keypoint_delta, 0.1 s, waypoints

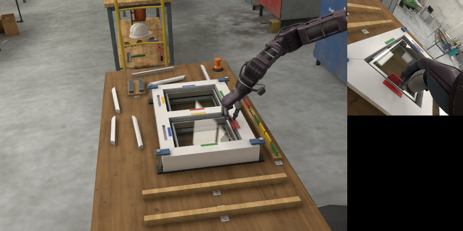R 177 737 1173, 6 100 0, -99 6 -15, 0, tips 12 33 104, 20 46 105, 4 46 105, -9 36 47, -18 35 43. Base. Camera 1675, -3 52 85, 100 5 0

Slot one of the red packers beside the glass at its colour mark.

R507510500506499501498501499t500515494i498493497m500491496r500500500l500500500 B499500500
